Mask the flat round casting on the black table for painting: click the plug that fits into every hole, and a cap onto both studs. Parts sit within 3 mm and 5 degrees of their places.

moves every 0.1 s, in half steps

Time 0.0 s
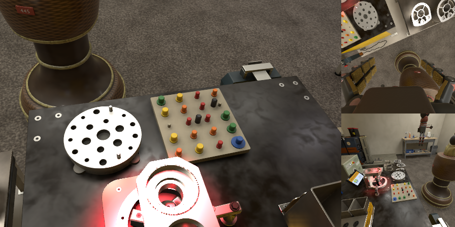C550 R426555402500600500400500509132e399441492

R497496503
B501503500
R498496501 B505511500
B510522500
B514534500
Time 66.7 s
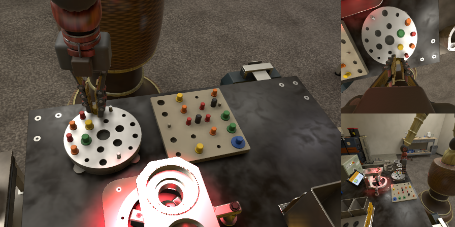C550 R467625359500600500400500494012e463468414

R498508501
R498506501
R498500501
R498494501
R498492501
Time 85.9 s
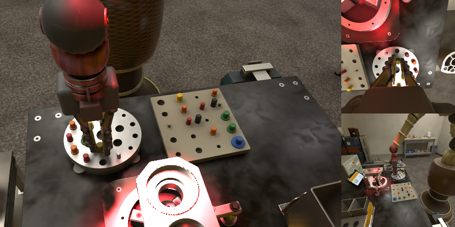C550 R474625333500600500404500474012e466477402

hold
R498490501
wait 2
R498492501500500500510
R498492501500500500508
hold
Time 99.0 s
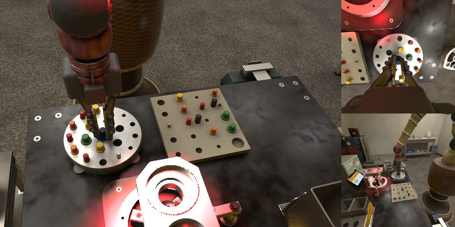C550 R474626343500600500404500473012e466474406

R498492501
R498490501
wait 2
R498492501500500500510
R498492501500500500508
hold
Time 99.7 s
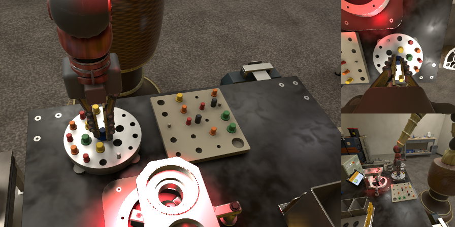C550 R474626343500600501404500473012e466474406

hold
hold
hold
hold
hold
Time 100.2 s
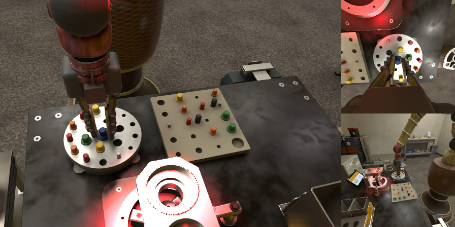C550 R474625343500600500404500473020e466474406

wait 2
R498486501
R500474503500500500504
R508466506
R520468514
R546476527500504500500
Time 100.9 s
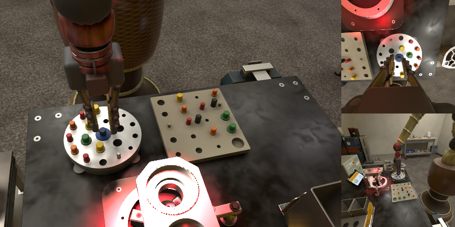C550 R476620344500600500404500473024e467470410

R570488540
R590494547500504500500
R595496551500504500500
R596498552499506498500
R595498554500506497500
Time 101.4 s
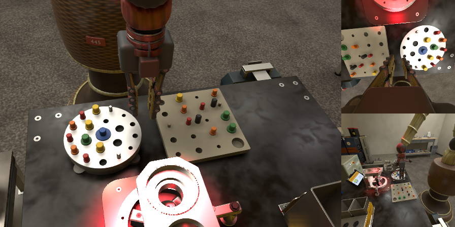C550 R497619354499600500403499478024e478467416

R591502552
R584506547502504499500
R568514537502504499500
R550520528500504497500
R527516517
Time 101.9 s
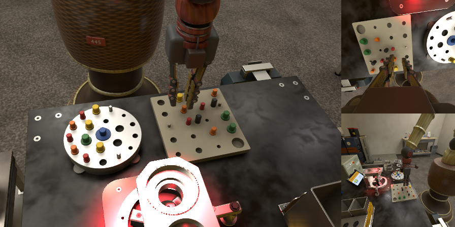C550 R517622365499600500402499481024e488469420

R509508508
hold
hold
hold
hold
hold
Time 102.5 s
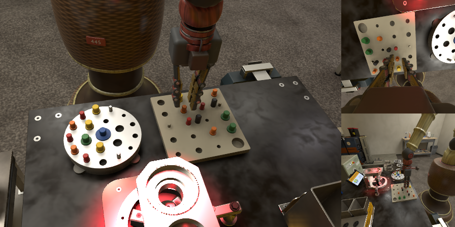C550 R518623365500600500402500482024e489469419

R501506504
R501512507
R500512506
R498504501
R498508501500502500500
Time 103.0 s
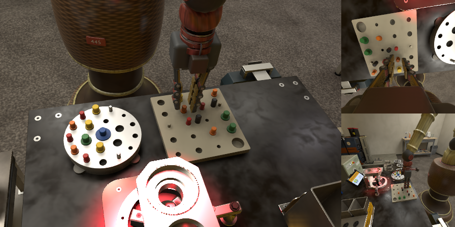C550 R518626366500600500402500482024e490471418

R498512504
R498514504
R498510501500500500476
R498504501
R498500501
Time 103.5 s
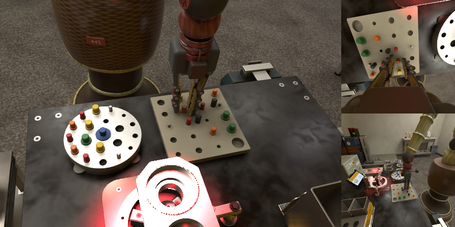C550 R518629366500600501402500482024e491473417

hold
hold
hold
hold
hold
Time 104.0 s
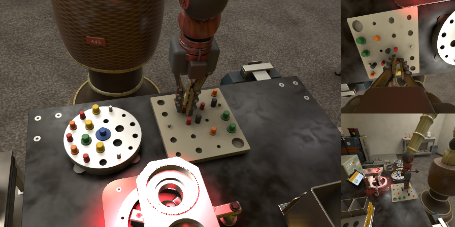C550 R518629366500600500402500482009e491473417

hold
hold
R498478501
R498456501
R494434500
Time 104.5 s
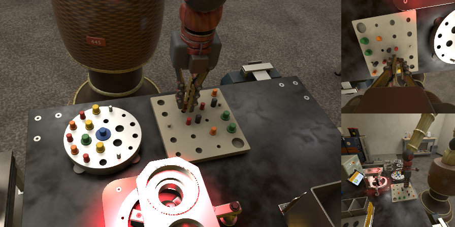C550 R518624366500600500402500482009e490471419

R482430500
R458442488500502500500
R431464480500504500500
R407486474501504502500
R399494470500504503500
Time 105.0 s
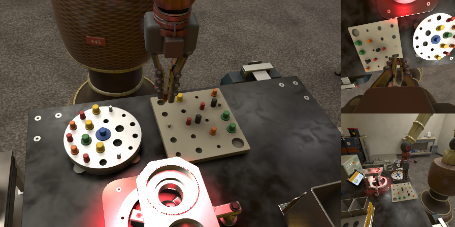C550 R503614361501600500401501484009e481464422

R396498470500506503500
R396498470498506501500
R399500470498506501500
R407502474
R425506479500504503500
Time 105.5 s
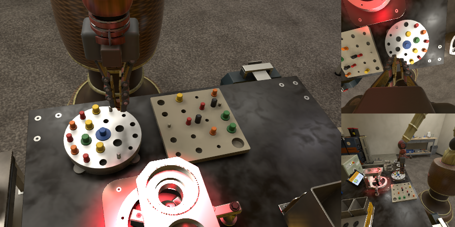C550 R481615355501600500401501489009e469464418

R446508485500504503500
R468506493
R486504499
R496500501
hold
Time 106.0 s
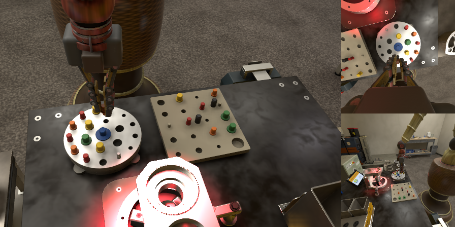C550 R474617352500600500400500490009e466465416

hold
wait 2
R497504503
R498514501
R500522503
R500524503
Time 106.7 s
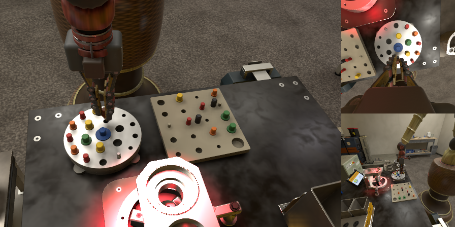C550 R474620352500600501400500490009e466467414

R498520501
R498514501
R498510501
R498510501
R498510501499500498500
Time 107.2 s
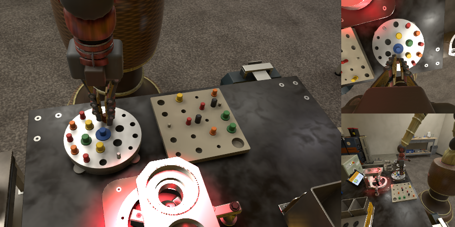C550 R474625352500600500400500490009e466470412

R498508501
R498506501
R498506501
hold
hold
R498500501
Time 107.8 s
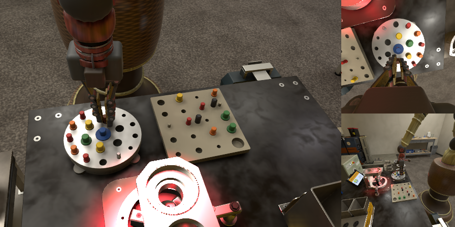C550 R474625352500600500400500491009e466471411

R498494501
R498492501
hold
hold
R498492501500500500510
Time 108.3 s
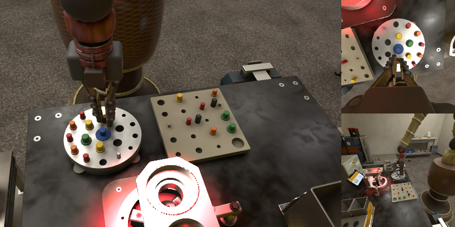C550 R474625352500600500400500491009e466470411

R498494501500500500508
hold
hold
hold
hold
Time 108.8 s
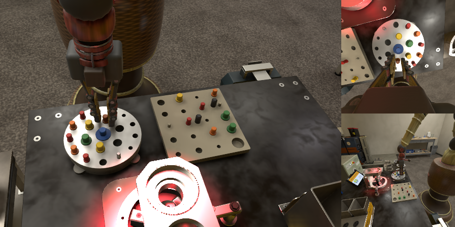C550 R474625352500600500400500491017e466470411

hold
hold
hold
R498486504
R501474504500500500507
R508466506
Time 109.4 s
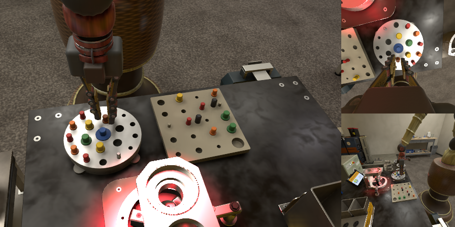C550 R474622352500600500400500490017e466469413

R519468513500502500500
R543478526
R568488540500502500500
R585496551500502500500
R591496552500504500500
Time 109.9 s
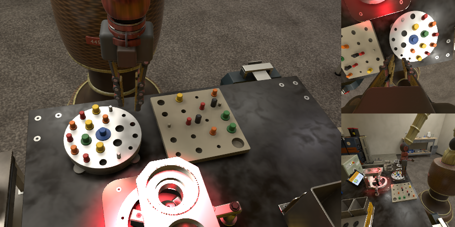C550 R489619361499600500400499492024e472465419

R592496553
R589498553500502497500
R586502553500502497500
R580508548500504497500
R565516540
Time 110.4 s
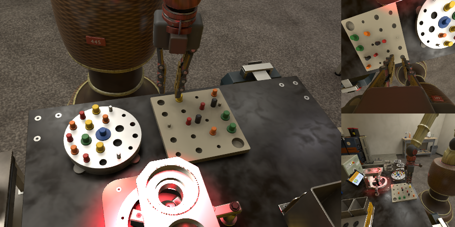C550 R511620373499600499400499495024e484464425

R547520528
R526516515
R510508505502502499500
hold
R500498503
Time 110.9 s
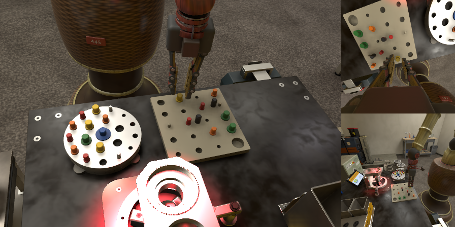C550 R516623375499600500400499496024e488466424

R498496504
hold
hold
hold
R498506501
R500512503
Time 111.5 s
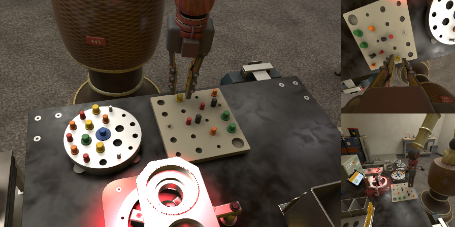C550 R516624375500600500400500496024e488467424

R498512504
R500506503499500498500
R498506501
R497512503
R498512501
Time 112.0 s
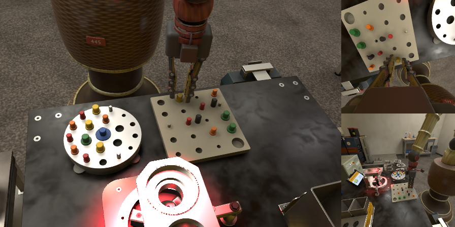C550 R516628376500600500400500496024e489469422

R498510501500500500476
R498504501
hold
R498498501
hold
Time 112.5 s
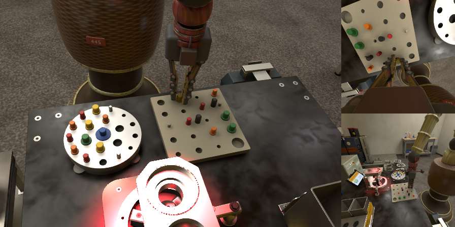C550 R516629376500600500400500496013e490470421

hold
hold
hold
hold
R500478503
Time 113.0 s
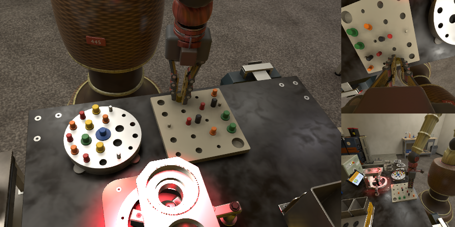C550 R516629376500600500400500496012e490470421

R498456501
R495434497
R487430490
R470442465
R451462439
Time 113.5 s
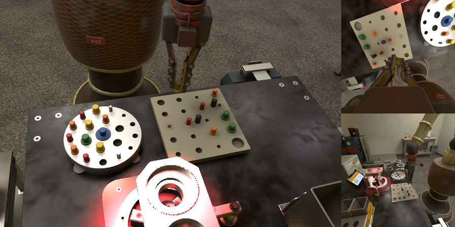C550 R513616373500600499400500496012e485462427

R435484419501502502500
R427494410500504500500
R426498408
R426498408498502501500
R426496408497502503500
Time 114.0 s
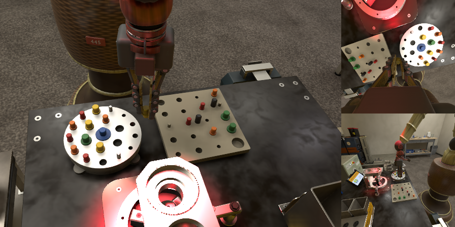C550 R494614348501600501400501498012e476466416

R427498410
R428500414497502503500
R432502419498504501500
R446506436
R461508454
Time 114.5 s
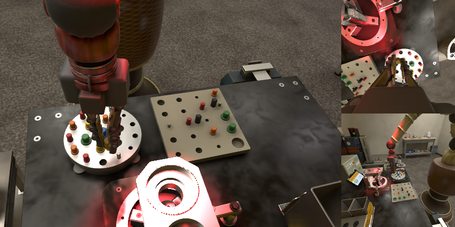C550 R478616328501600501400501501012e468474404

R479506476
R489502491
hold
hold
hold
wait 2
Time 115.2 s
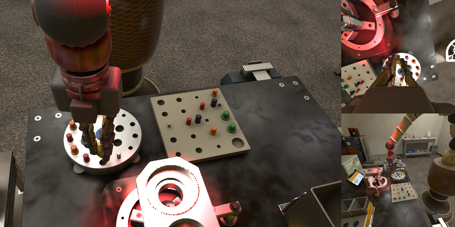C550 R476617326500600500400500501012e467476402

R498504501
R498512501
R498522501
R498524501
R498520501
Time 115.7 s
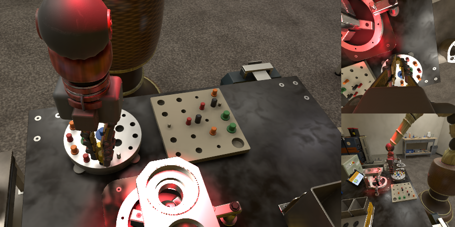C550 R476622326500600500400500501012e467478399

R497514503
R498512504
R498510504
R498510501
R498508501
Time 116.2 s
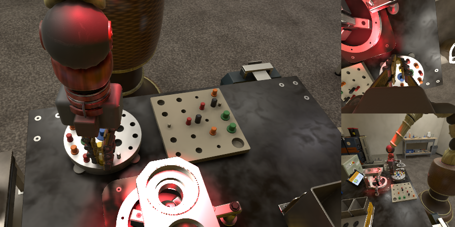C550 R476625326500600500400500501012e467481398

R498506501
R500506503
R500508503500502500500
R500506503
R500500503
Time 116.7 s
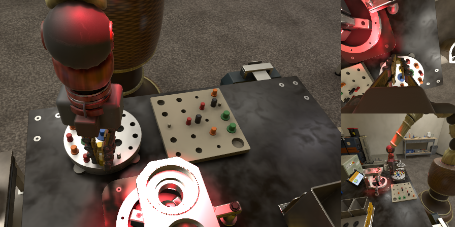C550 R476625326500600500400500501012e468481398

R498494501
R498492501
hold
hold
R500492503499500498510
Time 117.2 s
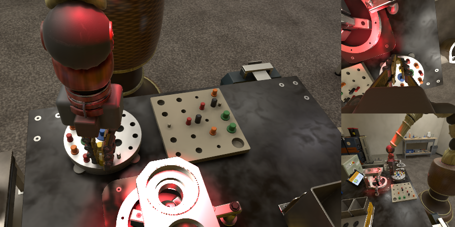C550 R476625326500600500400500501012e468481398

R500494503500500500508
hold
hold
hold
hold
hold
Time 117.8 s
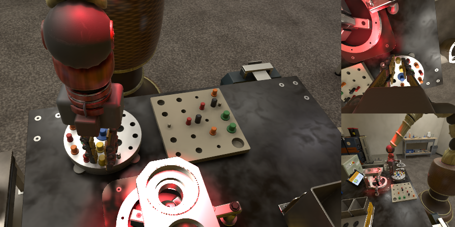C550 R476625326500600500400500501021e468481398

hold
R498486501499500498504
R500474503
R510466505
R524470513500498500500
R555478525500496500500
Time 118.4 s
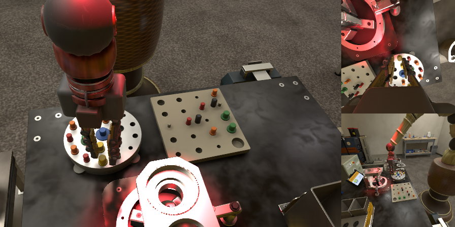C550 R478620327500600499400500501025e468477401

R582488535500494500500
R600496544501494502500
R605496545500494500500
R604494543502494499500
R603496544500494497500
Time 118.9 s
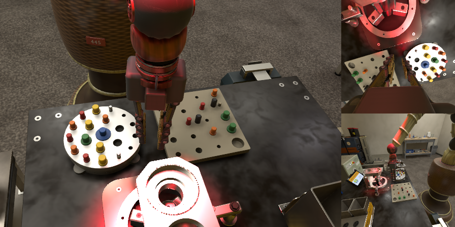C550 R503619336499600500400499496025e481475406

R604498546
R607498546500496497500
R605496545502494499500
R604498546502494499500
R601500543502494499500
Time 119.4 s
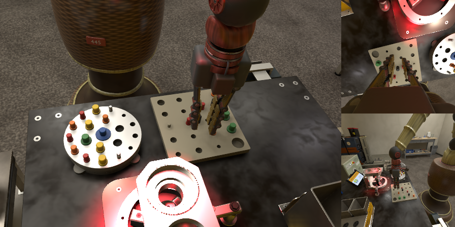C550 R530619347499600500400499491025e495475412

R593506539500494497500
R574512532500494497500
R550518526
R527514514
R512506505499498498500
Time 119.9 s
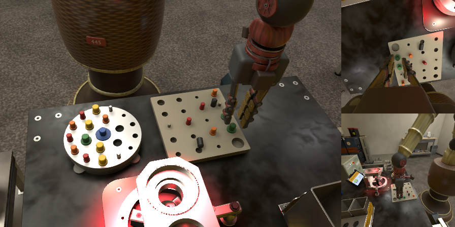C550 R547623354500600500401500488025e504479414

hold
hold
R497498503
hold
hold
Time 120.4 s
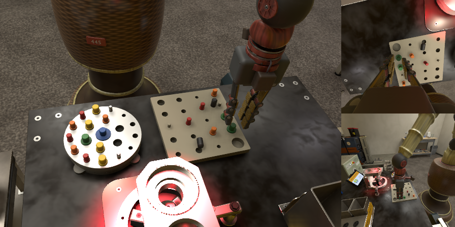C550 R547623354500600500401500487025e505479414

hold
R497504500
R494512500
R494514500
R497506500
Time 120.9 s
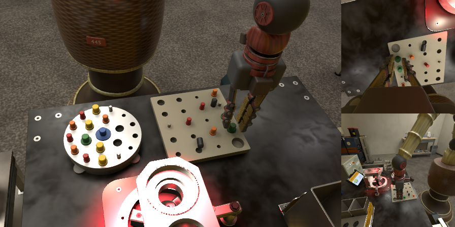C550 R547626353500600500401500487025e505481413

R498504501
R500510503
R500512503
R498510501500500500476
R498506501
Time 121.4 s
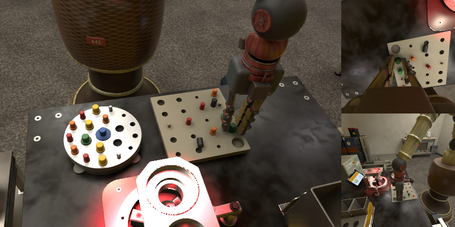C550 R547629353500600500401500487025e506483412

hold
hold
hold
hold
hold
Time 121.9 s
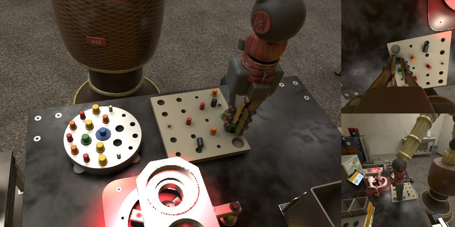C550 R547629353500600500401500487013e506483411

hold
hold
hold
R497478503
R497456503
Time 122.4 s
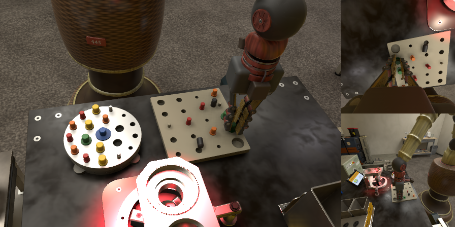C550 R547627353500600500401500487012e506483412

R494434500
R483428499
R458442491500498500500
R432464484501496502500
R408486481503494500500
